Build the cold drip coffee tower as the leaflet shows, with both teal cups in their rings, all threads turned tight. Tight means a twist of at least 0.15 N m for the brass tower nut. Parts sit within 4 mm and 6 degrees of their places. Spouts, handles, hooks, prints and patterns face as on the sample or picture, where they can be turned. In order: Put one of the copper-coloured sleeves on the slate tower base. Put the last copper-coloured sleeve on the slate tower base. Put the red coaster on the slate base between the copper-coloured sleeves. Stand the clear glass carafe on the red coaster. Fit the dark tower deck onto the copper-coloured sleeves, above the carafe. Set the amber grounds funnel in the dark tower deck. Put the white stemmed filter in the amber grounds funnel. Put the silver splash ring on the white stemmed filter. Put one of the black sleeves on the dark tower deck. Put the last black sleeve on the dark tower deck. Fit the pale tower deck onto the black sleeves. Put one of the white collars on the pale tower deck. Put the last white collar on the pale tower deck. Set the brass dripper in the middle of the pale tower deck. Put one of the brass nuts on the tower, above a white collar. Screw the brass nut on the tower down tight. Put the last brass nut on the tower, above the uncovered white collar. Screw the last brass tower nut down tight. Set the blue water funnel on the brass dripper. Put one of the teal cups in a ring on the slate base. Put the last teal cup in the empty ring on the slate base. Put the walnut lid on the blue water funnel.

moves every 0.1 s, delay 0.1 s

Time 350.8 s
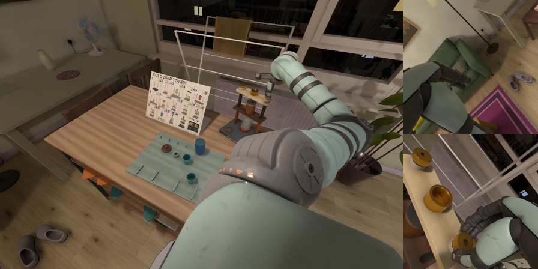C546 R577606415499600500536500593024t512520605i521555606m505558605e589574323 L359545217500600500589500454080t513510603i518411604m503410605e405531142 E437546

Rt502520495i498492497m500493497
Rt503531488i497487494m500487494
R500498498500505500500t504532486i498485494m499486494
R501498499500515500500t503532486i498484494m499484493
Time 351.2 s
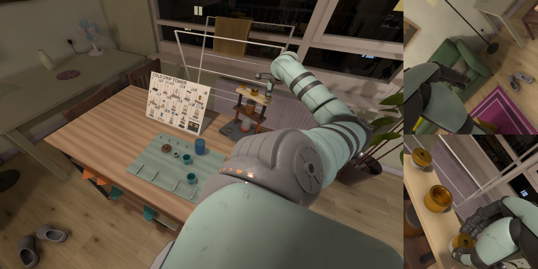C546 R577606415499600500536500593020t513522604i520553605m505556605e589574323 L359545217500600500589500454080t513510603i518411604m503410605e405531142 E437546

R501498499500522500500t503530487
R501499499500524500500
R500499499500523500500
R500499499500523499500
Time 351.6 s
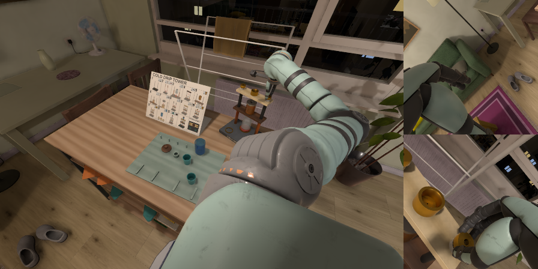C546 R577606415499600500561500580018t513523604i522552605m505556605e588572326 L359545217500600500589500454080t513510603i518411604m503410605e405531142 E437546

R500499499500524500500
R500499498500524500500
R500499498500524500500
R500499498500523500500
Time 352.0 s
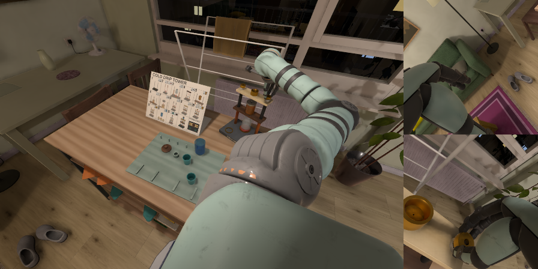C546 R577606415500600500585500553018t513524604i522552605m505556605e584569333 L359545217500600500589500454080t513510603i518411604m503410605e405531142 E437546

R500499498500523500500
R500499498500524500500
R500499499500521500500t501516495i498493498m500491497
R499499499500514500500t501500500i500500501m500499500
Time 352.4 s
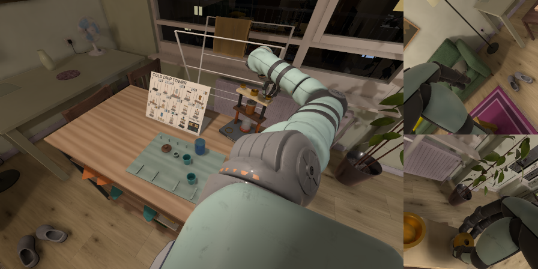C546 R577606415500600500598500520018t513524604i522552605m505556605e579565340 L359545217500600500589500454080t513510603i518411604m503410605e405531142 E437546

R499499498500508500500t500499500i500501500m500501500
R500499499t501499500i500501500m500501500
Rt501499500i500501499m500501500
Rt501498500i500502500m500502500
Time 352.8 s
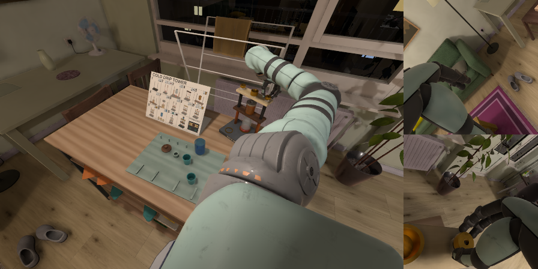C546 R577606415500600500600500506023t512521604i522554605m505558605e576563342 L359545217500600500589500454080t513510603i518411604m503410605e405531142 E437546

Rt500495500i500507500m500505500
Rt500496500i499506500
Rt500498500i498504500m500502500
R500498498500494500500m501498500
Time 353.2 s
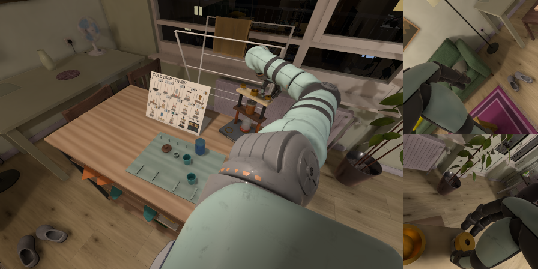C546 R577606415500600500600500506032t513517604i522560605m505563605e576563342 L359545217500600500589500454080t513510603i518411604m503410605e405531142 E437546

R499498498500483501500
R500497498500475500500
R501497498501473500500
R501497498501473500500
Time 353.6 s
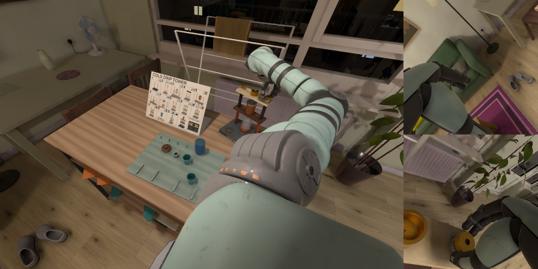C546 R577606415500600500594500533031t513517604i520561605m506561605e580566338 L359545217500600500589500454080t513510603i518411604m503410605e405531142 E437546

R500498499500473500500
R500498499500473500500
R500498499500472500500
R500499499500472500500
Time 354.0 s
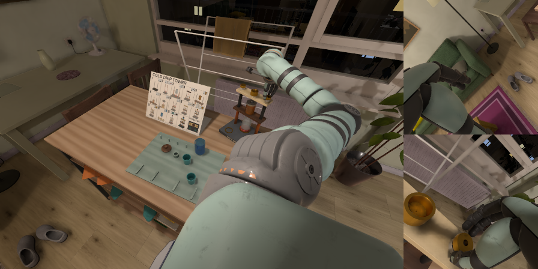C546 R577606415500600500573500568031t513517604i520561605m506561605e585571330 L359545217500600500589500454080t513510603i518411604m503410605e405531142 E437546

R499499499500473500500
R500498498500479500500
R500498498500490500500
hold
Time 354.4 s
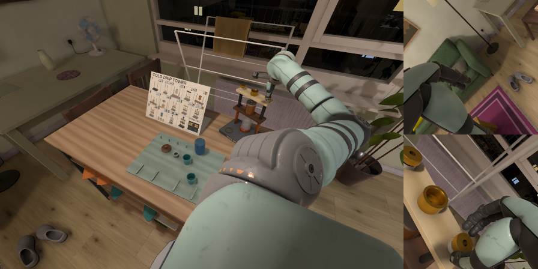C546 R577606415500600500546500589031t513517604i520561605m506561605e588574324 L359545217500600500589500454080t513510603i518411604m503410605e405531142 E437546

R499498500
Rt500505500i500496500m500495500
hold
Ri500496500m500495500
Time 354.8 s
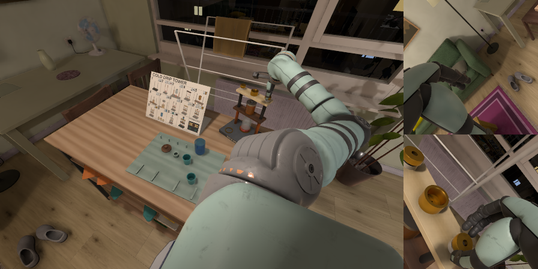C546 R577606415500600500545500589027t513519604i520559605m506558605e589574324 L359545217500600500589500454080t513510603i518411604m503410605e405531142 E437546

Rt500499500i500496500
Ri500496500m499500500
Ri500496500
Rt500506499i499498500m500496499
Rt501518495i499493497m500490496
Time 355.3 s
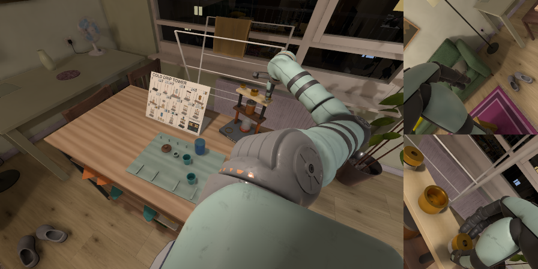C546 R577606415500600500545500589024t513519604i520554606m505556606e589574324 L359545217500600500589500454080t513510603i518411604m503410605e405531142 E437546

Rt502525492i498489496m500488495
hold
R500498499500506500500m499488496
R500498499500516500500
R500499499500523500500m499488495
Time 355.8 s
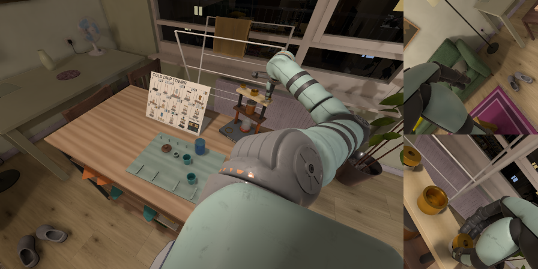C546 R577606415500600500552500586020t513522604i520553605m505556605e588574324 L359545217500600500589500454080t513510603i518411604m503410605e405531142 E437546

R500499499500525500500
R500499498500526500500
R500499498500526500500t503525491i498488496m500486494
R500499498500526500500t504527489i498486495m500484493
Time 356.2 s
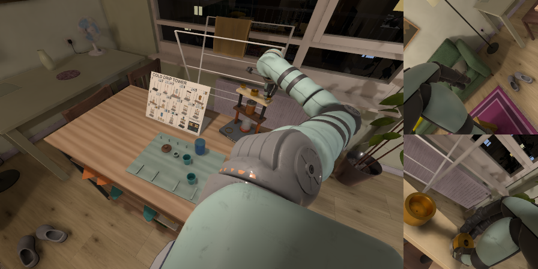C546 R577606415500600500580500560020t512522604i520553605m505556605e586571330 L359545217500600500589500454080t513510603i518411604m503410605e405531142 E437546

R500499498500526500500t504530487i498485494m499483492
R500499498500525500500
R500499499500525500500i497487495
R500499499500522500500t502516496i498494498m501491497
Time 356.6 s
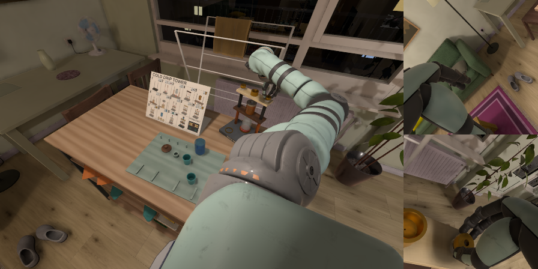C546 R577606415500600500597500526018t512523604i521552604m504556605e581568337 L359545217500600500589500454080t513510603i518411604m503410605e405531142 E437546

R500499499500516500500t500499500i500501500m501500500
R499499498500509500500t501499500m501500500
Rt502499500i500502500m500501500
R500499499t502498500i500502500m500501500
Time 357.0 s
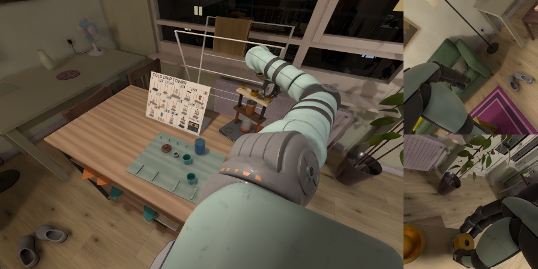C546 R577606415500600500600500506023t511521604i521554605m505558606e576564342 L359545217500600500589500454080t513510603i518411604m503410605e405531142 E437546

Rt501498500i500503500m500502500
Rt501496500i500504500m500504500
Rt500498500i500502500m500503500
Ri500503500m500501499
R500498499500494500500i499503500
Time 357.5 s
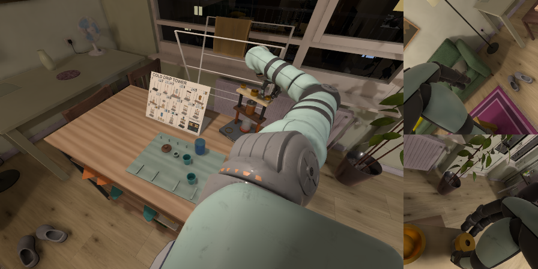C546 R577606415500600500600500506030t512517604i521558605m505562606e576564342 L359545217500600500589500454080t513510603i518411604m503410605e405531142 E437546

R500498498500483500500i499503501
R500498498500475500500
R500497498500473500500t501500500
R500497497500473500500
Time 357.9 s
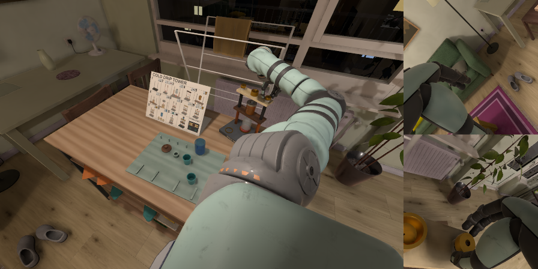C546 R577606415500600500596500528032t512517604i520561605m505561605e580567338 L359545217500600500589500454080t513510603i518411604m503410605e405531142 E437546

R500498497501473500500
R499498498501472500500
R500498499500472500500
R500498499499473500500
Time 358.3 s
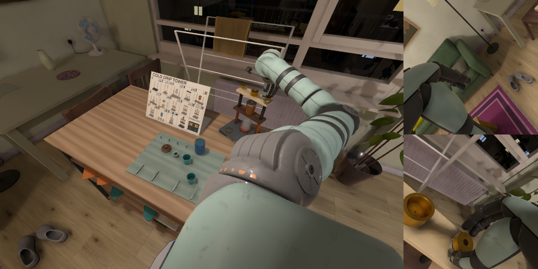C546 R577606414500600501576500564032t513517604i520561606m505561605e586572330 L359545217500600500589500454080t513510603i518411604m503410605e405531142 E437546

R500499498500473500500
R499499498500479500500
R500498499500490500500
hold
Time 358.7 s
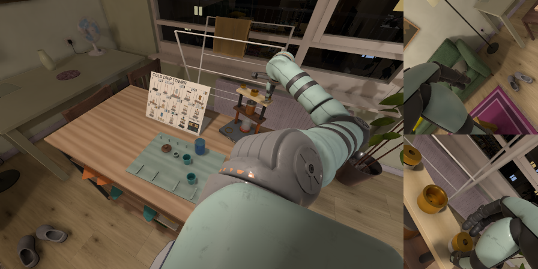C546 R576606414500600500547500588032t513517604i520561606m505561605e589575324 L359545217500600500589500454080t513510603i518411604m503410605e405531142 E437546

hold
Rt500504501i500494500m500496501
hold
Rt500504500i500494499m500495500
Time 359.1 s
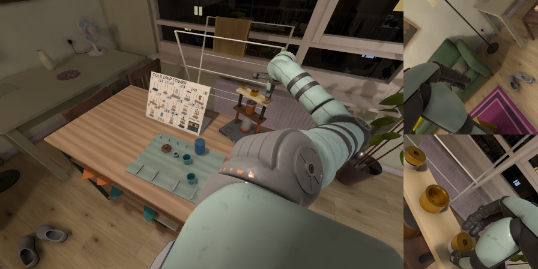C546 R577606414500600500545500589030t513518604i520560606m505560605e589575323 L359545217500600500589500454080t513510603i518411604m503410605e405531142 E437546

Ri500493500m500494500
Rt500501500i500496500m500499500
Rt501513497i499494498m500494497
Rt502526491i498489495m500489494
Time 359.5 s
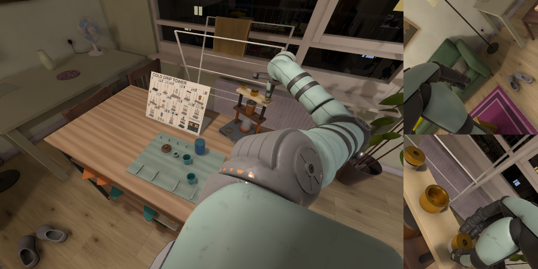C546 R577606414500600500545500589023t513520605i520554606m505557606e589575323 L359545217500600500589500454080t513510603i518411604m503410605e405531142 E437546

Rt503534485i497485494m500485493
R499498499500506500500
R500498499500516500500i497484494m499485494
R500498499500523500500t504532486m499484493
R500499499500526500500
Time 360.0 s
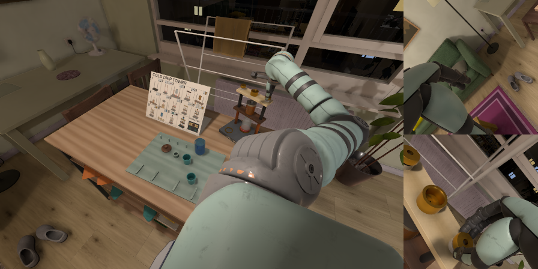C546 R576606414500600500555500584020t511523604i520554605m506556605e588574325 L359545217500600500589500454080t513510603i518411604m503410605e405531142 E437546

R500499499500526500500
R501499498500526500500t511531486m498482492
R502499497500526500500
R501499498500526500500t511529488i499490496m499483493
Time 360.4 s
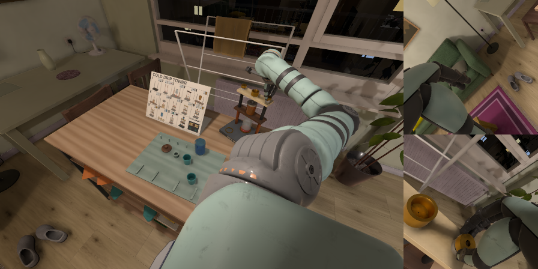C546 R577606414500600500583500556018t508524604i519550604m506557605e585571331 L359545217500600500589500454080t513510603i518411604m503410605e405531142 E437546

R500499499500526500500t509530487i499489496m500482492
R499499499500526500500t508531486i498488495m500481492
R499499499500522500500t504516495i498494498m499490497
R499498498500515500500t493491502i501506502m499501501
